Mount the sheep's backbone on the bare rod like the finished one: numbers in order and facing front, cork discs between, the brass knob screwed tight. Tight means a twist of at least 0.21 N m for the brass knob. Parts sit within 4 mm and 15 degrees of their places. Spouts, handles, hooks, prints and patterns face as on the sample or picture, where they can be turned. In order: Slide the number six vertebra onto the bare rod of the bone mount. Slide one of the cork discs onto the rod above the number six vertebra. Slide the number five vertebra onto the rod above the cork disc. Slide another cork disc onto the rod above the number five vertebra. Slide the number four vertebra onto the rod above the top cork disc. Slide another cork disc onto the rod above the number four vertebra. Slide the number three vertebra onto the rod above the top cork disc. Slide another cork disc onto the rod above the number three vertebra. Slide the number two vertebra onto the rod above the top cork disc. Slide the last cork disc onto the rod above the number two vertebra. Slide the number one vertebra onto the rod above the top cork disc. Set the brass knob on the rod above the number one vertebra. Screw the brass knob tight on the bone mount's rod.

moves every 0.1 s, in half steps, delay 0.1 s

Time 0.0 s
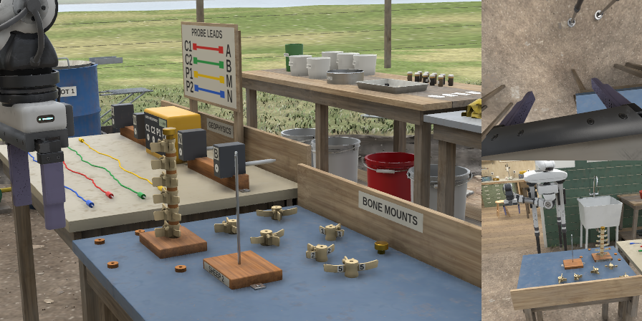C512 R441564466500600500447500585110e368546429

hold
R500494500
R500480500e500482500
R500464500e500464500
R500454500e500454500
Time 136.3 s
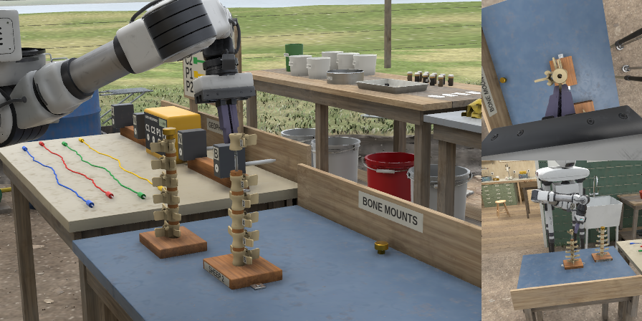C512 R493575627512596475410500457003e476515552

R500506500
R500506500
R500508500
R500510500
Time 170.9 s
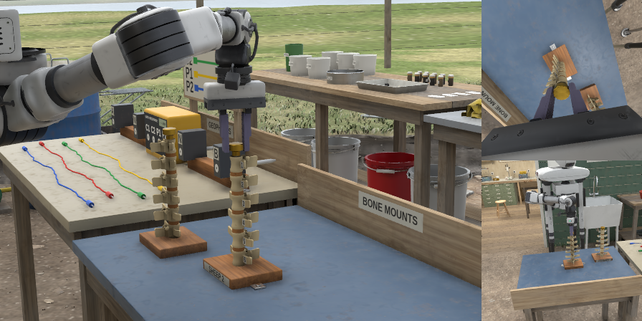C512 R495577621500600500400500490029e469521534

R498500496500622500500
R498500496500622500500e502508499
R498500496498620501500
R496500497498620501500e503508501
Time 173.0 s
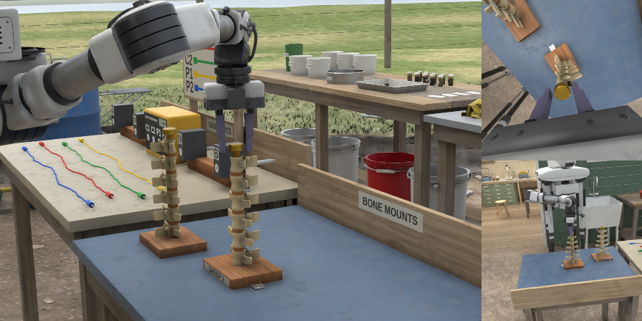C512 R495578621500600501597499526040e468518534

R500500500500380500500e515542499
R500500500498380501500
R500500500498380501500e514538501
R500502500500378500500e511534503
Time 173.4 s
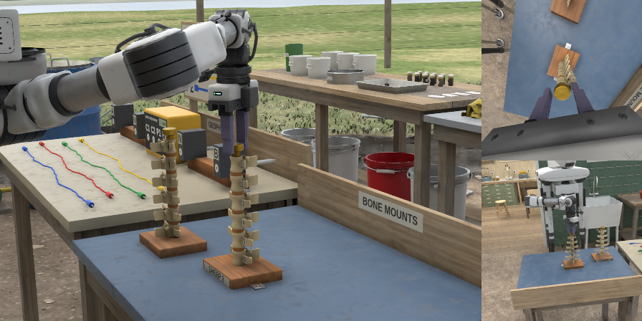C512 R495577621500600501541500591040e471527533

R500500500500378500500
R500500500500380500500e509528504
R500500500500380500500e501500502
R500500500500380500500e499498498
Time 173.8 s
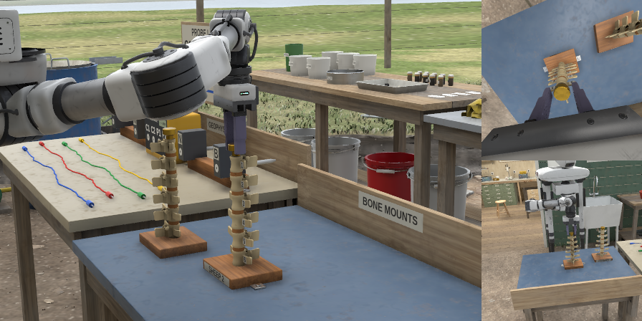C512 R495578621500600501454499589040e473535534

R500500500500380500500e498492501
R500500500500380500500e498492501
R500500500500380500500
R500500500500380500500e501500502
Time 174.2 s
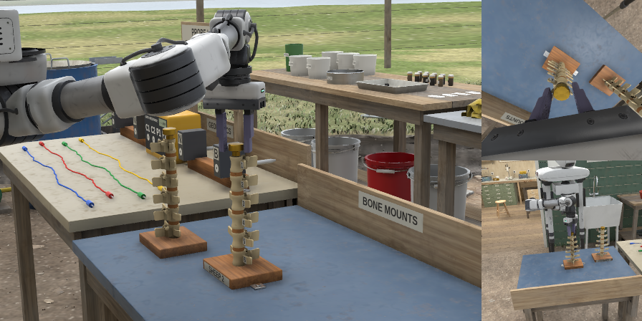C512 R495577621500600501402500520040e473533534

R502500499499378498500e498492501
R502500499499378498500e501500502
R500500500500380500500e499494503
R500500500500380500500e500500500
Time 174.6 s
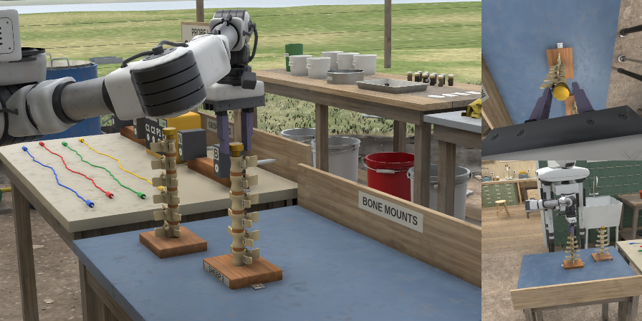C512 R495578621500600500424500435040e473534534

R499500498500380500500e501510497
R500500500500380500500e498498496
R500500500500380500500e500502500
R500500500500380500500e501502502
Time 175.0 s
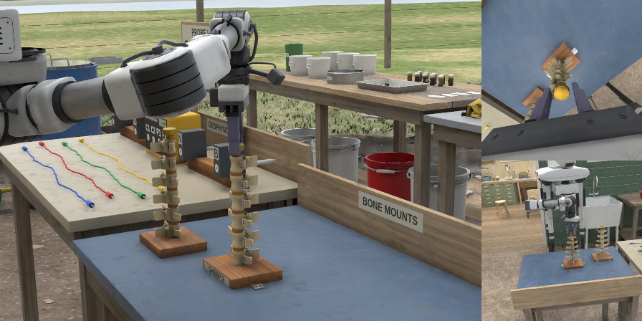C512 R495577621500600501502501400040e473534534

R500500500500378500461e498494501
R500500500500378500500e501502502
R500500500500388500500
R500500500500430500500
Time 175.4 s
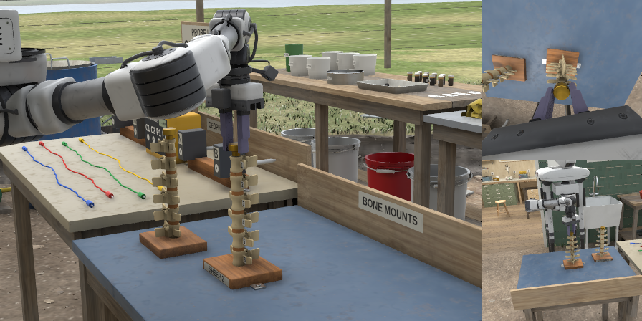C512 R495578621500600501579500439029e473534534

R500500500500474500500
hold
hold
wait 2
R500500500500550500500e496480500
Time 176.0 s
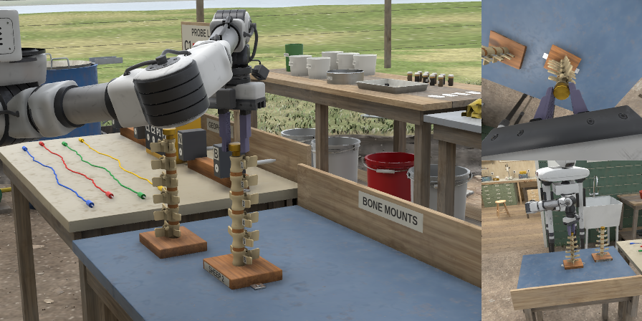C512 R495578621500600501590500457029e474538534

R500500500500600500500
R500500500500620500500e489462497
R500500500500620500500
R500500500500620500500e488462499
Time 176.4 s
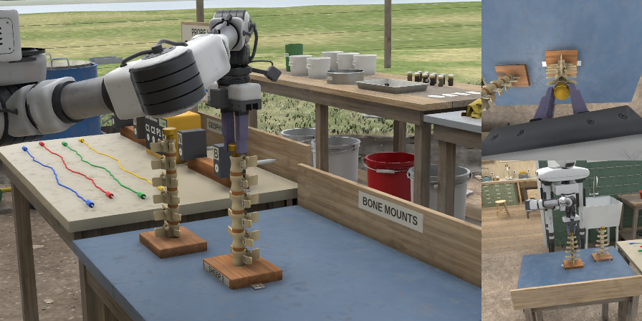C512 R495578621500600501552500414029e473532534

R500500500500620500500
R500500500500620500500e487458500
R502500499500620500500
R501500497500622500500e493482499
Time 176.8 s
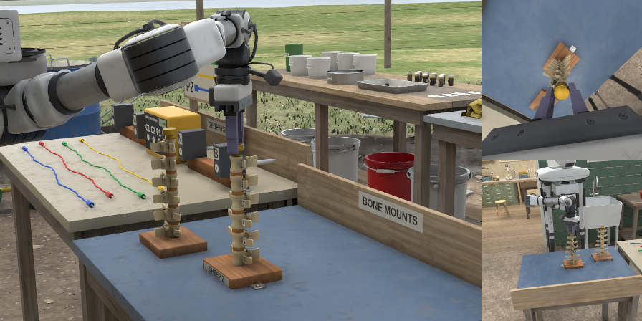C512 R495578621500600500466500406029e470524534

R501500497500622500500
R499500498500620500500e497496499
R499500498500620500500e500502500
R499500498500620500500e501506497
